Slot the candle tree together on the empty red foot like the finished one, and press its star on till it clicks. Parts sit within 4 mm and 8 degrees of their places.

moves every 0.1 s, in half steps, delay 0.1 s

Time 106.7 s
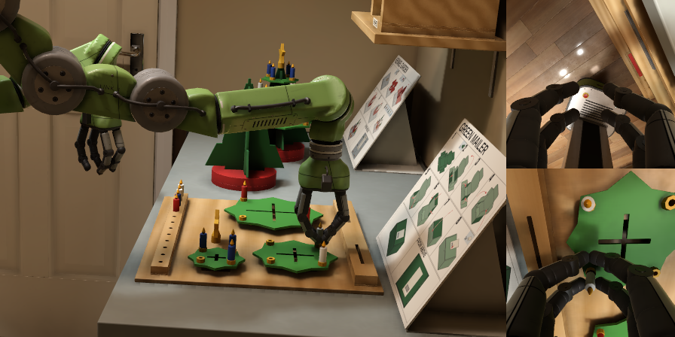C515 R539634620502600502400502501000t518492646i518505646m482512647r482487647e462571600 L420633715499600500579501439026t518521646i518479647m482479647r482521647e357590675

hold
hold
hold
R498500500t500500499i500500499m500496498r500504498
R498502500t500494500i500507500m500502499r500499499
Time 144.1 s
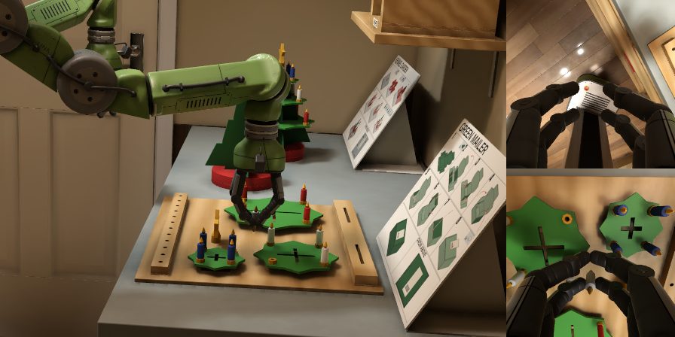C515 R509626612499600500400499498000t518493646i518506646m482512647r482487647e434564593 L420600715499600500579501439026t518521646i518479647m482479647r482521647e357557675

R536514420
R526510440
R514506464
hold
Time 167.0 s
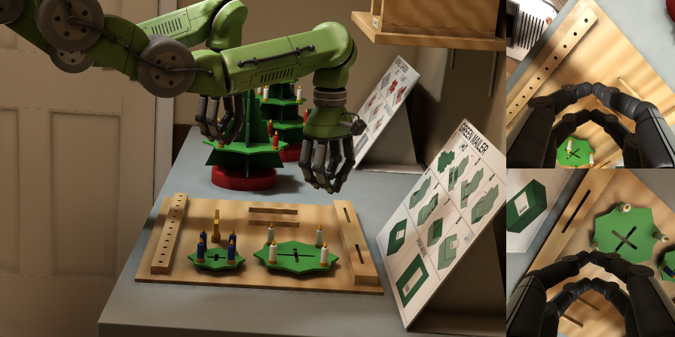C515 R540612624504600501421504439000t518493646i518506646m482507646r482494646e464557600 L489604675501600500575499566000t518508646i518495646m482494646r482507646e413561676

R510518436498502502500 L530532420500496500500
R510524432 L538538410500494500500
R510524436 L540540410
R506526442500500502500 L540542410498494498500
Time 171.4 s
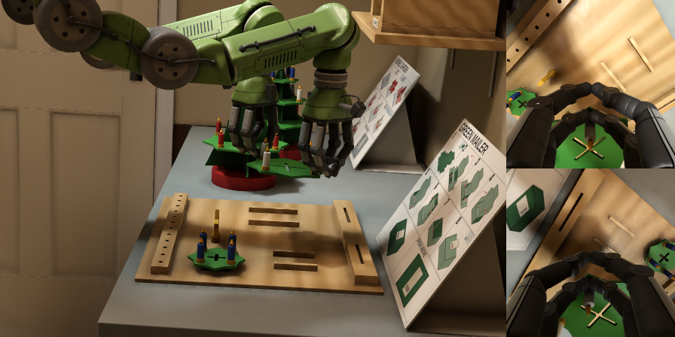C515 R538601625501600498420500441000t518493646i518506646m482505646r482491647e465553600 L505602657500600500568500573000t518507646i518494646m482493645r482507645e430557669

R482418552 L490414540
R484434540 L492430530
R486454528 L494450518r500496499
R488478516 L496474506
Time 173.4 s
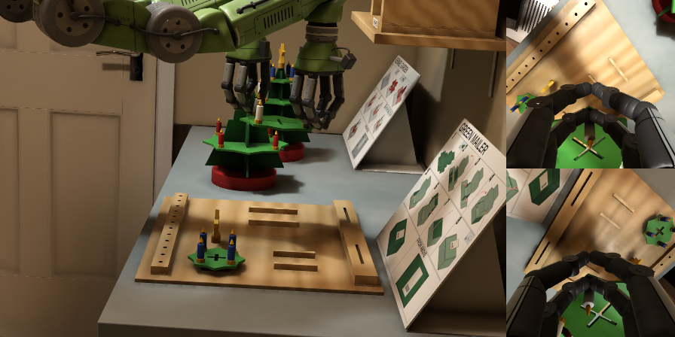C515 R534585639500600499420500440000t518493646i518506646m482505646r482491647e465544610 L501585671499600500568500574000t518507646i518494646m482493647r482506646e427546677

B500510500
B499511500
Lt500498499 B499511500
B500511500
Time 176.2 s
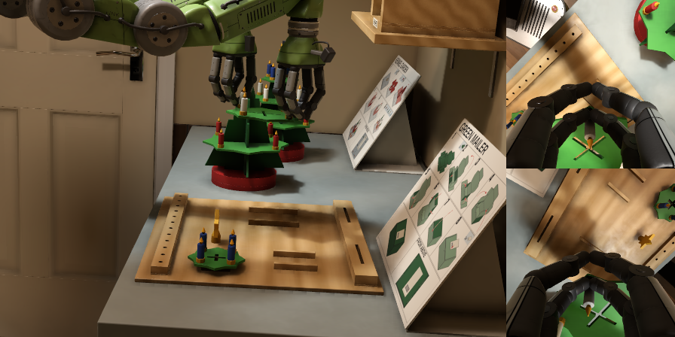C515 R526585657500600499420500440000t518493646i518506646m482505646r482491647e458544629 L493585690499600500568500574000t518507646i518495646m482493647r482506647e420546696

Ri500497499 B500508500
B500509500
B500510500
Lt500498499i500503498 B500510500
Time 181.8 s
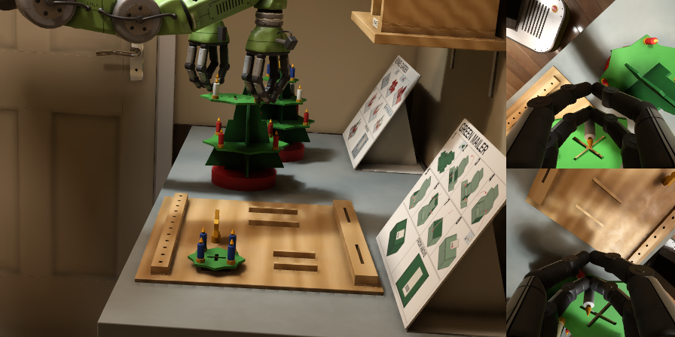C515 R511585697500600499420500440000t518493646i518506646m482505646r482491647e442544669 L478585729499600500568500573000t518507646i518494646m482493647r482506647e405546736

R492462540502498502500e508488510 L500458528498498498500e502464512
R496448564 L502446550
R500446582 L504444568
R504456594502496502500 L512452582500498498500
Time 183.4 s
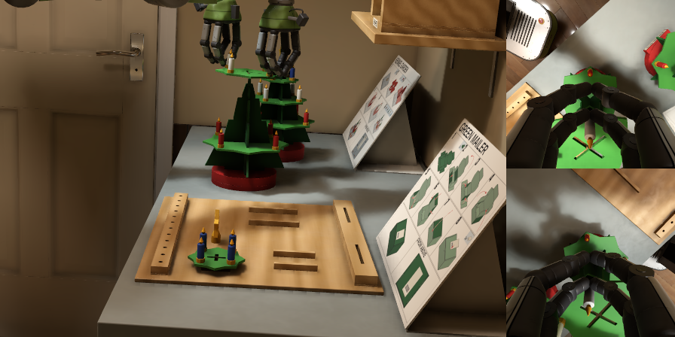C515 R518576734500600499421500438000t518493646i518506646m482505646r482491647e455528692 L484576766500600501566500575000t518507646i518494646m482493647r482506647e410530751

hold
L500496494
Li500504499
R492500500504500498500 L502500492502500496500
R494506496508500494500 L502506488504500492500
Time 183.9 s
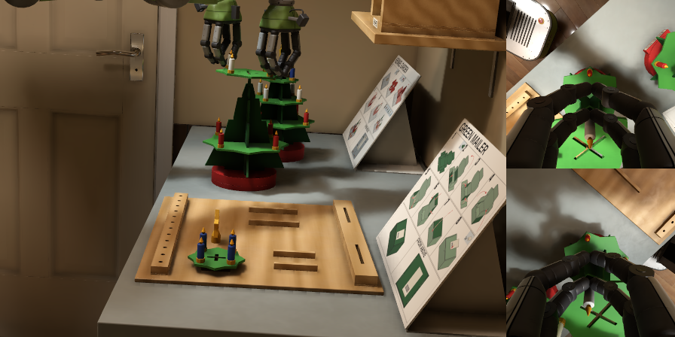C515 R518576734500600499421500438000t518493646i518506646m482505646r482491647e455528692 L484576766500600501566500575000t518507646i518494646m482493647r482506647e410531751

R492514496 L502512488504502492500
R492516498504500498500i500496498 L502516490502502494500
R492518502 L500518492t500498499
R492522504 L500518494500500498500
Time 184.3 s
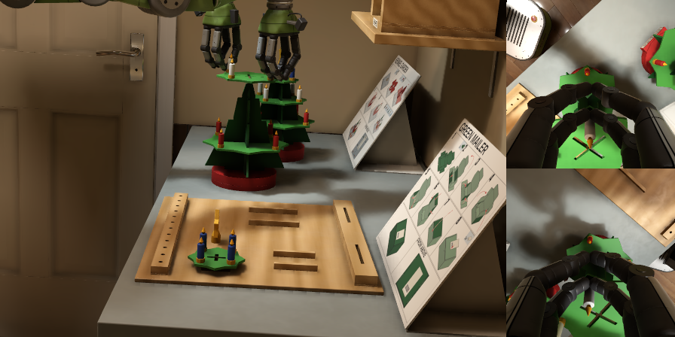C515 R519578733504600502421504439000t518493646i518506646m482505646r482491647e453533689 L485579765503600504566495575000t518507646i518494646m482493647r482506647e408534750

R492520504i500496499 L500516496
R492518504 L502516496
R492510502502498500500 L500510494
hold
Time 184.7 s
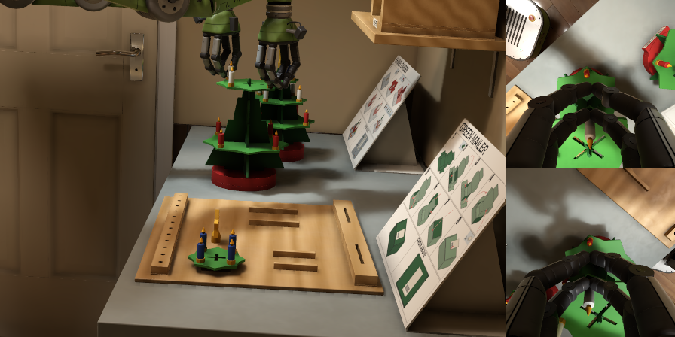C515 R519583734504600502421505439000t518493646i518506646m482505646r482491647e453535689 L485583765504600504566495575000t518508646i518495646m482493647r482506647e408537749

hold
hold
hold
R492516504 L500512496i500503498
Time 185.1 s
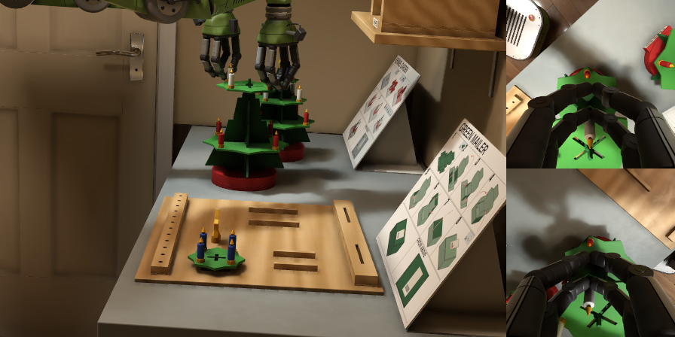C515 R519584733504600503421505439000t518493646i518506646m482505646r482491647e453536689 L485584765504600504566495575000t518508646i518495646m482493647r482506647e408538749

R492534504 L500530496
R492546502 L500542494
R492550502 L500546494
R492552502 L500550494
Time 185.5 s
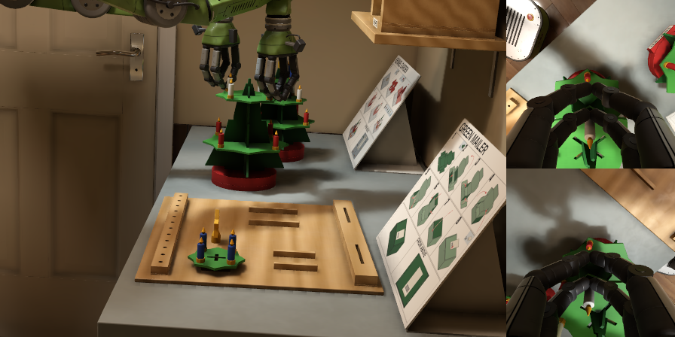C515 R519591733504600503421505439000t518493646i518506646m482505646r482491647e452538689 L485591765504600504566495575000t518507646i518494646m482493647r482506647e407541749

R492548502 L500548494
R492538502 L500536494
R492528502i500497498 L500524496
R492520502 L500518496
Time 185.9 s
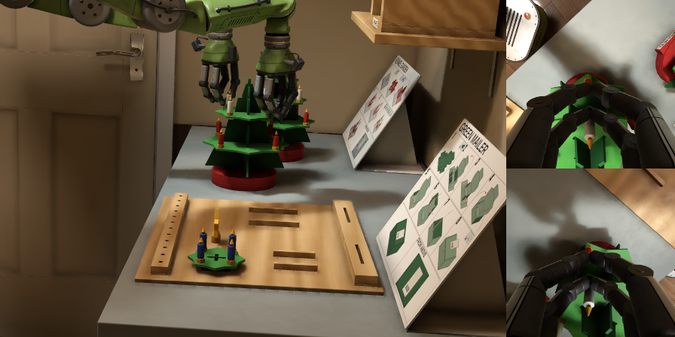C515 R519601733504600503421505439000t518493646i518506646m482505646r482491647e452540688 L485601765504600504566495575000t518507646i518494646m482493647r482506647e406546749

R492516502 L500514496
R494510500 L498508498
R498502496 L496500500
R500498492 L492496502
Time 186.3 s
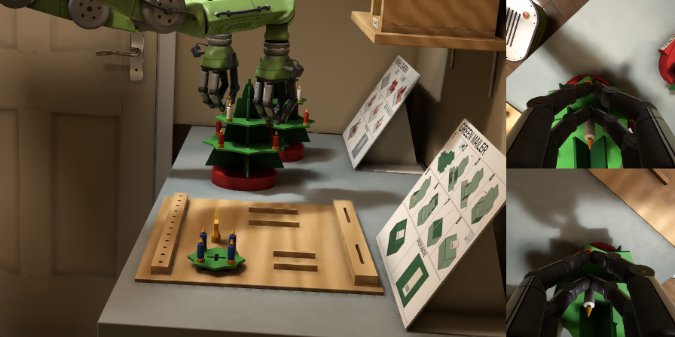C515 R519604733504600503421505439000t518493646i518506646m482505646r482492647e452541688 L485604765504600504566495575000t518507646i518494646m482493647r482506647e406547749

R502498490 L490496504
L492498504
hold
hold
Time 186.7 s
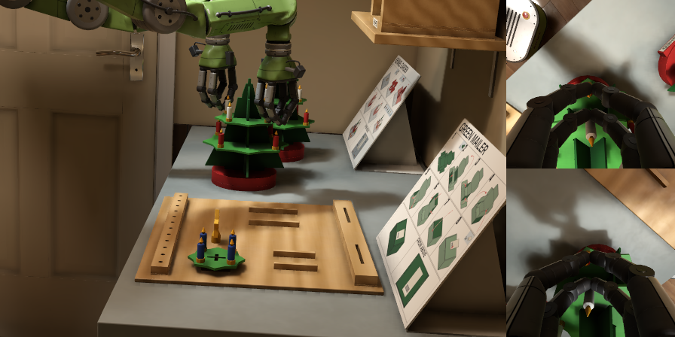C515 R519604732504600503421505438000t518493646i518506646m482506646r482493647e452541687 L484603766504600504566494575000t518507646i518494646m482494647r482506647e405548749

Rr500505498
hold
Rm500497499 Lm500506498
Lr500495498
Ri500496499 L496498498
Rm500497498 Lm500505497r500495497
Li500504499
hold
Lr500496498
R498486498 L498488498
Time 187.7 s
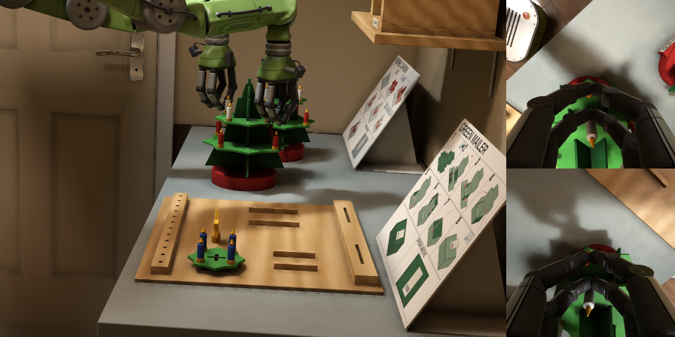C515 R519604732504600503421505438000t518493646i518506646m482506646r482493647e452541687 L483603766504600504566494575000t518507646i518494646m482494646r482506646e405548749

R498466498 L498468498
R496450494t500502499i500497499m500497499r500504498 L496448500m500504498
R494444488500502500500t500499500i500501500m500500499r500500499 L496438500
R490458466500506500500t500493501i500508501m500506501r500494500 L494448502500500498500
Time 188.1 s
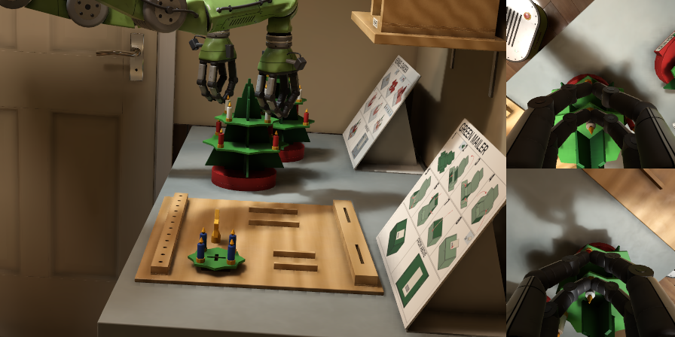C515 R519598732504600503421505438000t518493646i518506646m482506646r482494647e452540687 L483598766504600504566494575000t518507646i518494646m482494646r482506646e405546749

R482488430498510502500t500492500i500510500m500507501r500493500 L490472506500498494500
R476512406498514502500t500493500i500509500m500507501r500493500 L484492510502498492500
R476522396498516502500t500495500i500507500m500506500r500494500 L482498512502498492500
R474526392498516502500t500495500i500506500m500506500r500494500 L484498512502498492500
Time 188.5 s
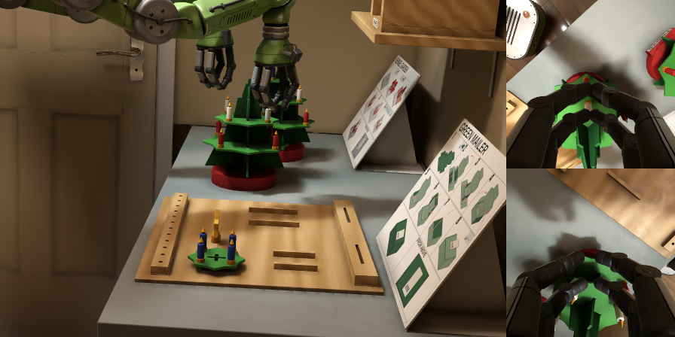C515 R517594720504600503417505444013t518485646i518514647m482512647r482488646e448547680 L482591768508600504565492575000t518507646i518494646m482494646r482506646e402545750

R474526394498516502500m500506500r500494500 L484498510502498490500
R476526394498516502500t500495500i500505500m500507500r500494500 L484498510502498490500
R476526394498516502500i500504500r500495500 L484498512502498492500
R474526394498516502500t500495500i500506500m500506500r500494500 L484498514502498492500
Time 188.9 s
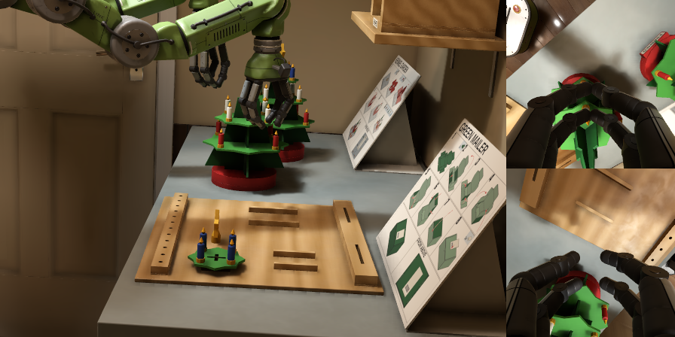C515 R512599697504600502411504454024t518480646i518520647m482519646r482481646e440557668 L479591770515599506564486576000t518507646i518494646m482494646r482506646e396548750

R474526396498516502500t500496500m500505500r500495500 L484498512502498490500m500504498r500497498
R474526396498516502500t500495500i500505500m500505500r500495500 L484498512504496490500
R474524396498516502500t500496500i500504500m500505500r500495500 L482498512504496492500
R474524396498516502500t500495500i500505500m500505500r500495500 L482498512502498492500
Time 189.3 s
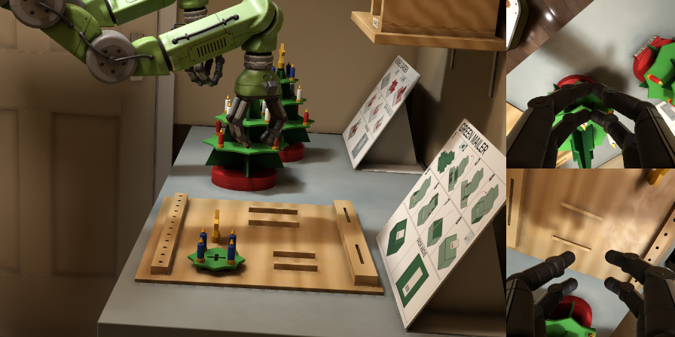C515 R507605675503600501406503465035t518474646i518525647m482525646r482475646e432563657 L476590773521597508561480577000t518507646i518494646m482494646r482507646e391551749

R476524398498516500500t500495500i500505500m500505500r500495500 L484500512502498492500
R474524398498516500500t500495500i500505500m500505500r500495500 L484500514502498492500
R474524398498514502500t500495500i500506500m500506500r500494500 L484498512502498492500
R474524398498514502500t500496500i500505500m500505500r500495500 L484498512502498490500
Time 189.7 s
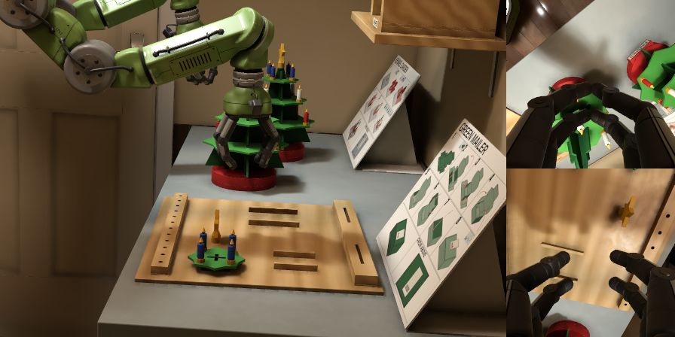C515 R502610652502600501403503477047t518468646i518531647m482531647r482469646e425567649 L473590776527596510558476577000t518507646i518494646m482494646r482507646e385554749

R474526398498516502500t500495500i500506500m500506500r500494500 L484498512502498490500
R476526398498516500500t500496500r500495500 L484498512504498492500
R476528398498516502500t500494500i500506500m500506500r500494500 L484498512504498492500
R476530398498516502500 L484500512502498492500e476502494
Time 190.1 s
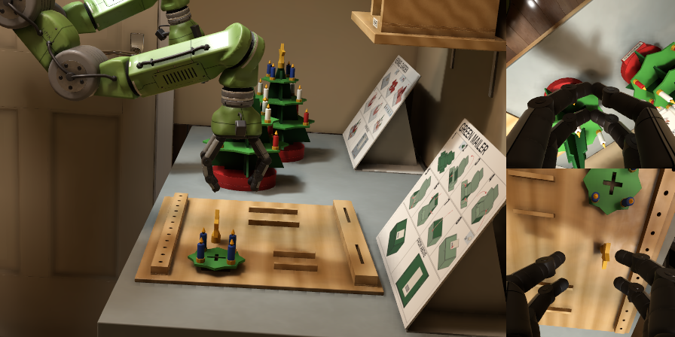C515 R497616630501600500401501488058t518463646i518537647m482537647r482463646e421569643 L470590778533594512555470578000t518507646i518494646m482494646r482507646e380556748

R476528400498514500500t500494500i500506500m500506500r500494500 L484500512502498492500
R480524416498512500500 L486498510502498492500
R484518438498510500500t500496500i500505500m500505500r500495500 L490498508502498494500
R490508464498506500500 L492500506
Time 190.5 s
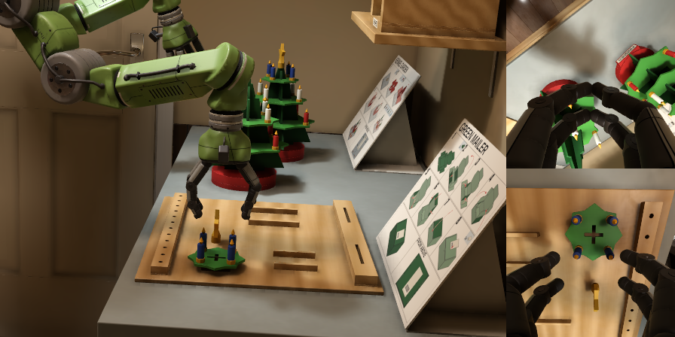C515 R492622610500600500400500498070t518457646i518543647m482543647r482457646e421570637 L468590780539591514552466578000t518507646i518494646m482494646r482507646e375557747

R496502486 Lm500503499
hold
R498498502
hold
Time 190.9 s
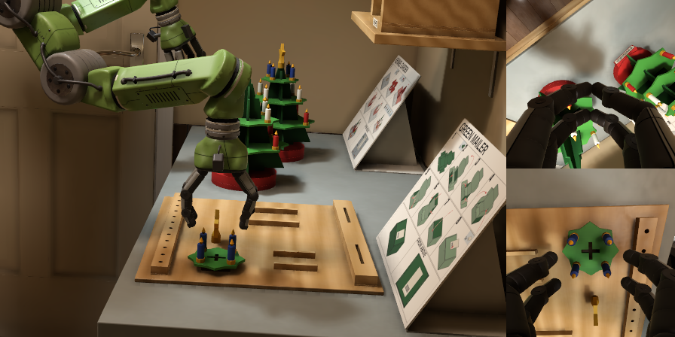C515 R491624605500600500400500501075t518455646i518546647m482546647r482454646e421570636 L467590781539591515552465578000t518507646i518494646m482494646r482507646e374558747

hold
hold
R496498502
hold
R498498502 Li500503499
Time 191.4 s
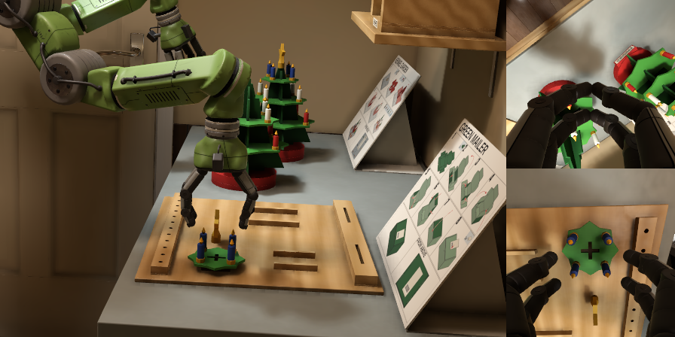C515 R491624605500600499400500501075t518455646i518546647m482546647r482454646e421570636 L467590781539591515552465578000t518507646i518494646m482494646r482507646e374558746

hold
Li500503498m500503498
R498502502
R498520500
R500540500500502500500m500499500
R500548498
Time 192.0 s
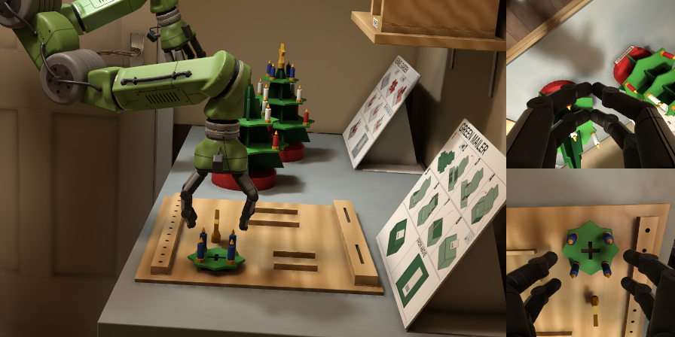C515 R491626605500600500400500501075t518455646i518546647m482546647r482454646e421570636 L467590781539591515552465578000t518507646i518494646m482494646r482507646e374558746

R500546498i500499500r500501500
R498542500
R498534500
R496520500
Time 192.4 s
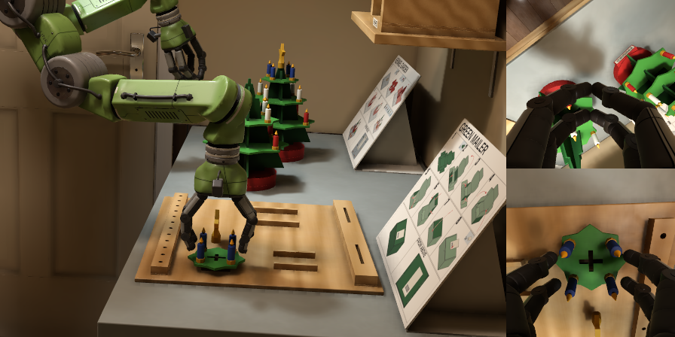C515 R491636605500600500400500502075t518454646i518546647m482545647r482454646e421571636 L467590781539591515552465578000t518507646i518494646m482494646r482507646e374558746

hold
hold
Rt500503500i500497500m500497500r500503500
Rt500509500i500492500m500492500r500509500
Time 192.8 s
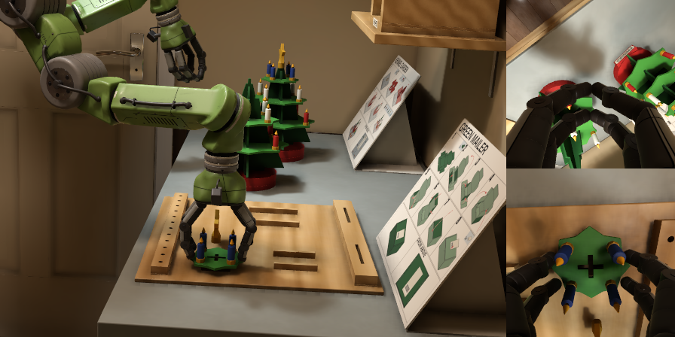C515 R491639604500600500400500502075t518454646i518545647m482545647r482455646e421572636 L467590781539591515552465578000t518507646i518494646m482494646r482507646e374558746

Rr500508500
Rt500504500i500493500m500493500r500507500
Rt500501500i500499500m500499500r500501500
Rt500505500i500495500m500495500
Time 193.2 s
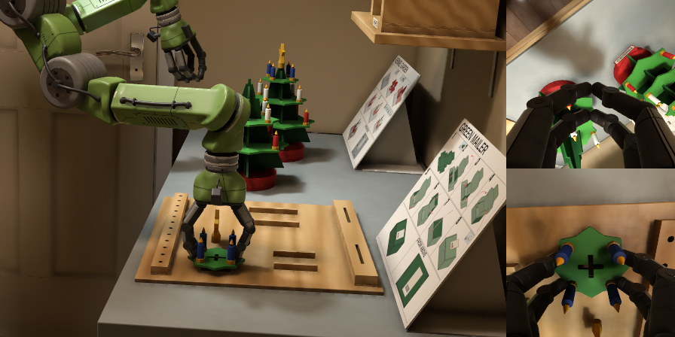C515 R491639604500600499400500502060t518462646i518538647m482538647r482462646e421572636 L467590781539591515552465578000t518507646i518494646m482494646r482507646e374558746

Ri500493499m500493499r500507499
Rt500506500i500491499m500491499r500510499
Rt500504499r500511499
Rr500508499
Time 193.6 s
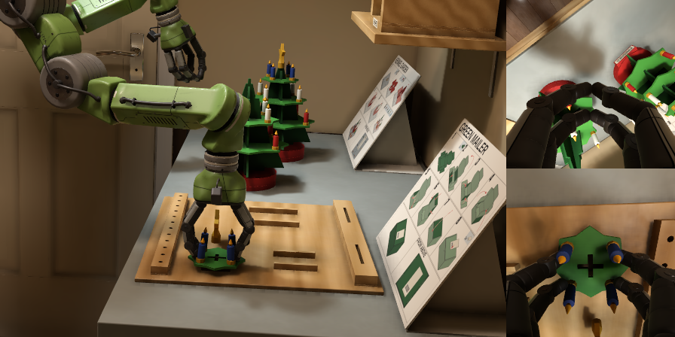C515 R491639604500600499400500502055t518465647i518536647m482536646r482463646e421571636 L467590781539591515552465578000t518507646i518494646m482494646r482507646e374558746

hold
Rm500493499
Lm500504499
R498498502 Li500504499
R498482502
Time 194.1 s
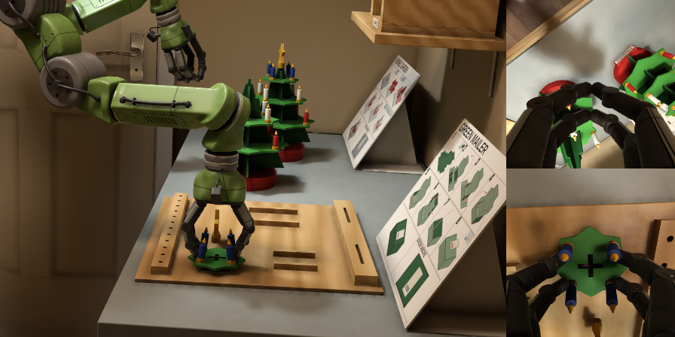C515 R491638604500600499400500502052t518466646i518534646m482535646r482465646e421571636 L467590781539591515552465578000t518507646i518494646m482494646r482507646e374558747

R498464502t500503500i500494499r500508499
R502450508t500504500i500493499m500492499r500509499
R506442518t500505499i500492498m500490498r500510498
R512430538t501506499i500491498m500489498r500511498
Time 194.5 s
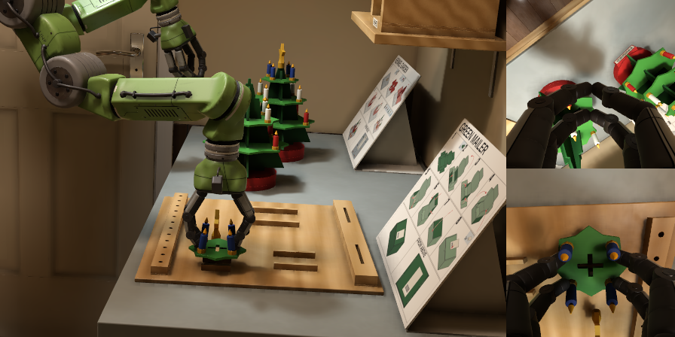C515 R492632605500600499400500502051t518466646i518533646m482535646r482465646e420571636 L467590781539591515552465578000t518507646i518494646m482494646r482507646e374558746

R518418556500498500500t501507499i500490498m500488498r500512498
R520412566t501508499i500489498m500487498r500513498
R520410572t500509498i500487497m500486497r500514497
R518412578502498502500t500510498i500486497m500485497r500515497
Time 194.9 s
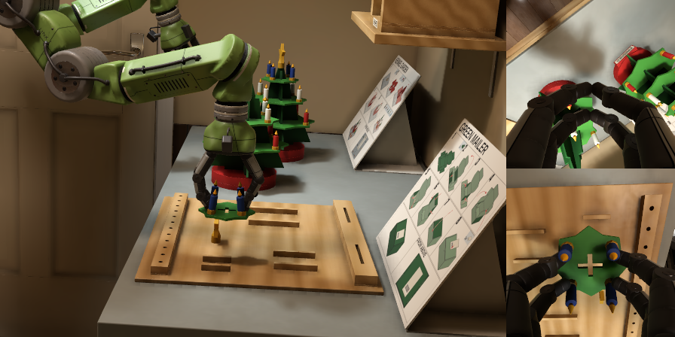C515 R495616615501600499400501501050t518467646i518532646m482533646r482466646e422568639 L467590781539591515552465578000t518507646i518494646m482494646r482507646e374558746

R518416582t500508498i500488497m500487497r500514497
R516422586502498500500t501507499i500489498m500488498r500512498
R512428588500498500500t501505499i500491498m500490498r500511498
R510434594m500491498r500510498
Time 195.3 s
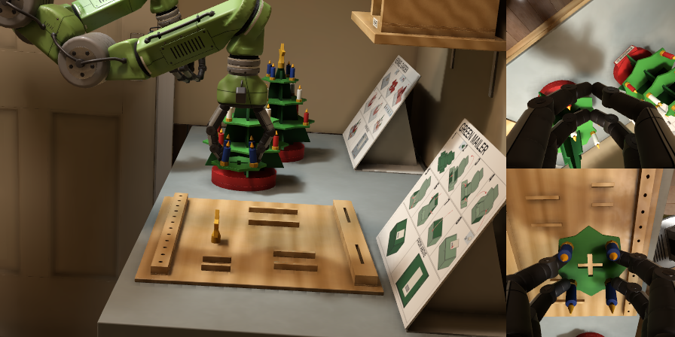C515 R499598633501600499400501500049t518467646i518532646m482533646r482466646e427561643 L467590781539591515552465578000t518507646i518494646m482494646r482507646e374558746

R506440600502498502500t501504499i500492499m500492499r500509499
R504448604502498500500t501505499m500491499
R504452606502498500500t501506499i500491498m500490498r500511498
R502456606t500507499i500489498m500488498r500513498
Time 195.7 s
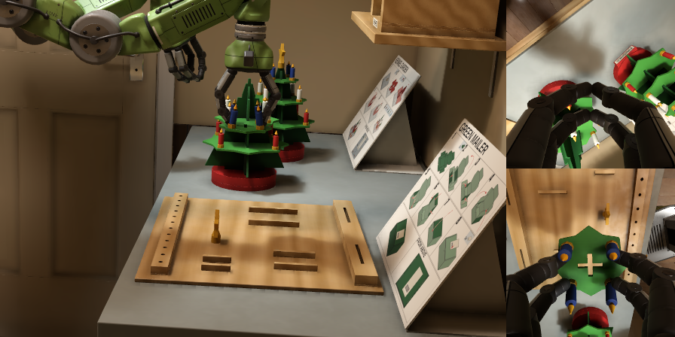C515 R501586654500600499400500498050t518467646i518532646m482533646r482466646e429551650 L467590781539591515552465578000t518507646i518494646m482494646r482507646e374558746

R502458608500498500500
R500460608i500490498m500489498r500512498
R500462608502498500500
R500468610t501505499i500492498m500491498r500510498
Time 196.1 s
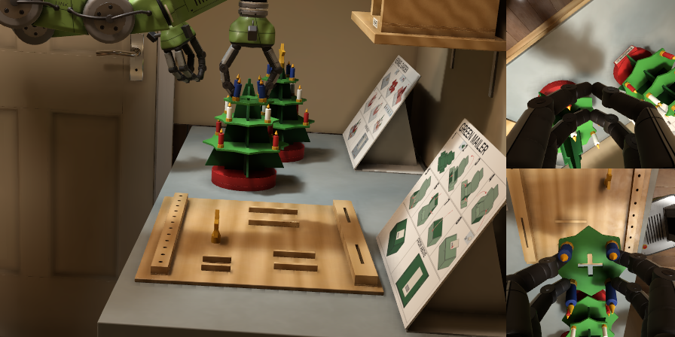C515 R502577677500600498400500497050t518467646i518532646m482533646r482466646e432542659 L467590781539591515552465578000t518507646i518494646m482494646r482507646e374558746

R499474612502498500500t501504499i500493499m500492499r500509498
R497480612t501503499i500494499m500493499r500508498
R495486612502498498500t501504499
R495494612502498498500t501506499i499491498m499490498r499510498
